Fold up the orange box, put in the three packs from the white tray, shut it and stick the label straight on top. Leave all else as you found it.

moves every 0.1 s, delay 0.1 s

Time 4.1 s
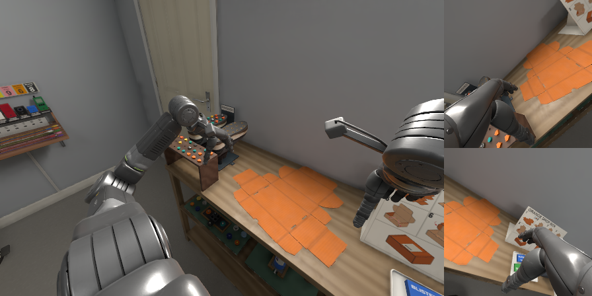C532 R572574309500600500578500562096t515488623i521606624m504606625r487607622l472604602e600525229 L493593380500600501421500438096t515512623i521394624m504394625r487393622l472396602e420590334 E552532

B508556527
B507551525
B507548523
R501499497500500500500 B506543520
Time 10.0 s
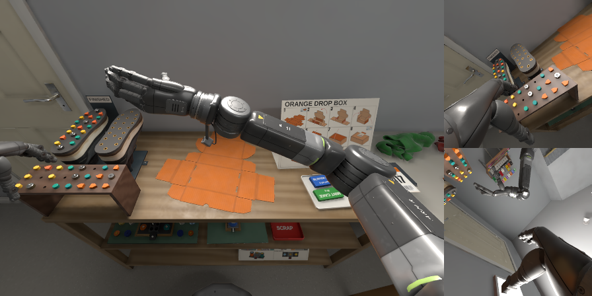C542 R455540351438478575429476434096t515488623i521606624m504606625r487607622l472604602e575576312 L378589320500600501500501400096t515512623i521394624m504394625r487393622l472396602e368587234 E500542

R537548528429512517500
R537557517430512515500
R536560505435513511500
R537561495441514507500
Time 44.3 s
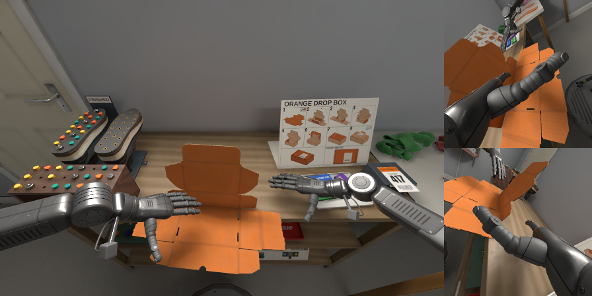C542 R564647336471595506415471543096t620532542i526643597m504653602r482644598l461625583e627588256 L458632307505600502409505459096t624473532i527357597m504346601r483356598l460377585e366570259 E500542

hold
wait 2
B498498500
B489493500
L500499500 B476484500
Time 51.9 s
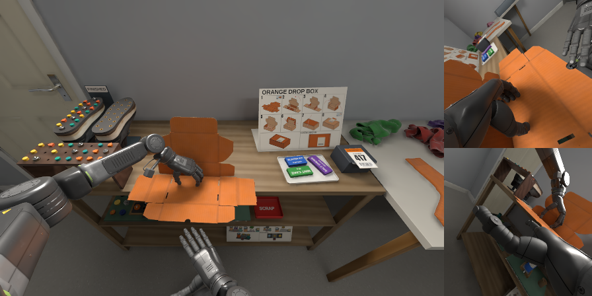C542 R478672292474591533444458572096t620532542i526643597m504655601r482644598l461625583e581632239 L464648357500600501400500504059t515491624i521417625m504417625r488415621l474417611e400585298 E500542

hold
Li500496500
R500499503
R500499503501500500500 Lm500496501
hold
Li500496500
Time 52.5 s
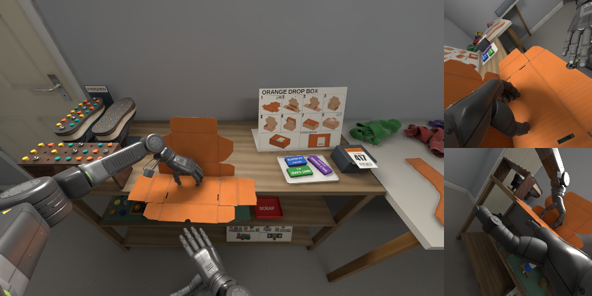C542 R478672293475591533444458572096t620532542i526643597m504655601r482644598l461625583e581632239 L464648357500600501400500504060t515491624i521417625m504416625r488415621l474417611e400585298 E500542

hold
Li500495500m500496501
R500500506
R501500516 Lt501499499
R501497526
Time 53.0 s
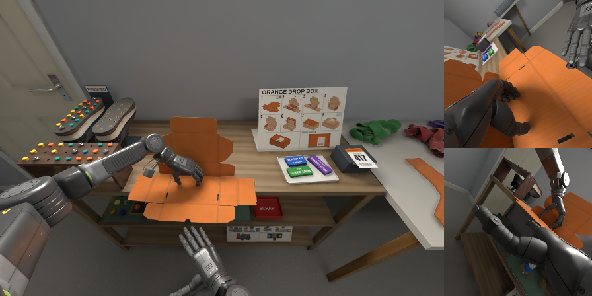C542 R478672294475591534444458571096t620532542i526643597m504655601r482644598l461625583e581633239 L464648357500600501400500504060t515491624i521416625m504416625r488415621l474417611e400585298 E500542

R502493530
R501485525
R501475514r500501499e503497518 Lt501500501i500495501
R501466509499500500500r500503497e503496519
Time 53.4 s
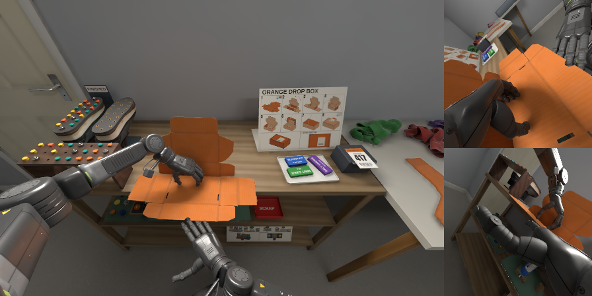C542 R478668303475591533444458571096t620532542i526643597m504655601r483643599l461625583e580632246 L464648357501600501400501504060t515490623i521416625m504415625r488415621l474417611e399585298 E500542

R502464512497500498500r500505494e501495525
R503465519495500496500m500502497r500505493l498503495e497494532
R503466524492500493500m501505493r500505493l497503495e492491540 Lt500502500i500496500
R504468527489500491500r498505492l496503495e487489545 Lm501498501
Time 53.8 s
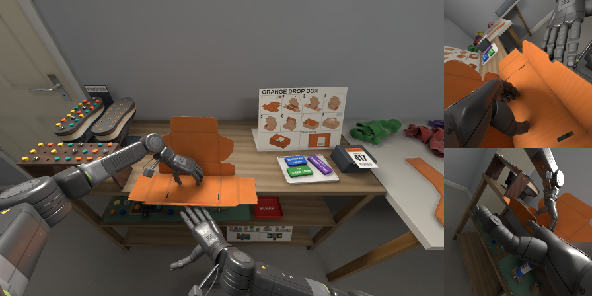C542 R479656307478594527443465574096t620532542i526643597m504655601r484642600l461623585e581630255 L464648357501600501400501504059t516489624i521415626m503414625r488415621l474417611e399585298 E500542

R504470528487500489500m500503496r496508489l496503495e482486549
R504477528485500488500m500499501r492510487l498503495e479484547 Lt500503500m501499501
R504483528484501488500m499498503r490505494l501503497e477483543
R504496524486501490500m500497504r491498502l503501499 Li501496499
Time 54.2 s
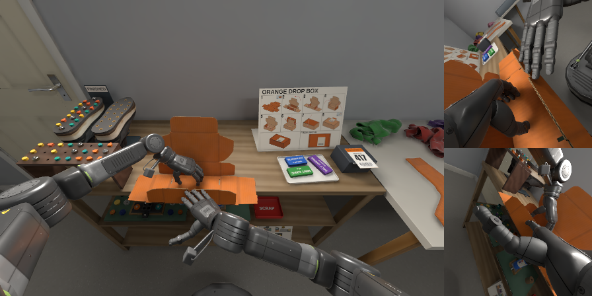C542 R481646316492599510439487578096t620532542i526643597m505657598r483647593l458625583e574625273 L464648357501600501400501504059t516489624i521415626m504414625r488415621l474417611e399585298 E500542

R503512518492501494500m500497504r492495507l503500501 Lt499504500m501499501
R503524511497501497500m500498502r494495507l503498503
R503528507r497495507 Lt499504501i500499500m501499502
R504525505m500500499r501491510 Li500501501m501499502
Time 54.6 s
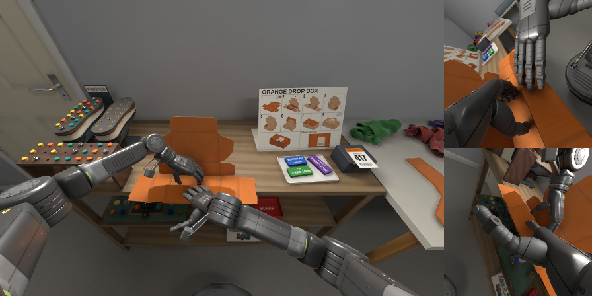C542 R481649322499600503438497578096t620532542i526643597m504655600r479647595l461624584e570622281 L464648357500600502400500503062t516490624i522412625m504415625r488415621l474417611e399585298 E500542

R504520503m500498502r503495507l500499501
Rm500495505r505499502 Lt500501500m501499501l499495498
Rm498492508r504502497 Lt501492499i500505500m500501500l499497498
Rm497489512r503503496 Lt501481498i500511500m500504500
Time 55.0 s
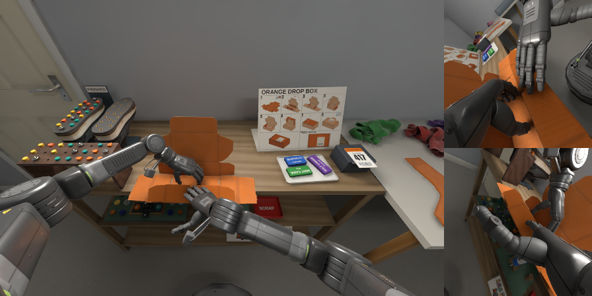C542 R481651323497600507438492578096t620532542i526643597m506657597r483650592l462623585e571623279 L464648357500600502400500503062t515491625i521413626m504416625r488415621l474416611e399585299 E500542

Rm494491511r502503496 Lt502472495i499516499m500507499
Rm492492510r501503496 Lt502479497i500515499m500505499
Rm490491511r500499500 Lt501496500i501510500m500501500
Rm488488514r499496506 Lt499522503i502500501m500495501r500501500l499497499
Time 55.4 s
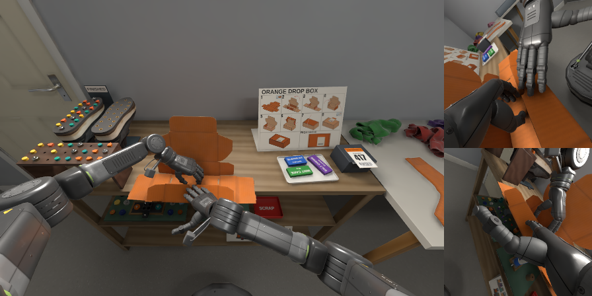C542 R481652322496600506438493578096t620532542i526643597m506659594r483653586l462623585e571623278 L465648357501600501400501504034t516468621i520417625m504422624r488415621l474417611e399586298 E500542

Rm487486515r498494508 Li502498501m500494501l499496498
Rm488486515r498494508 Lt499521502m500494501
Lt499519501
Rm492486514r500498503 Lt499518500i502500500
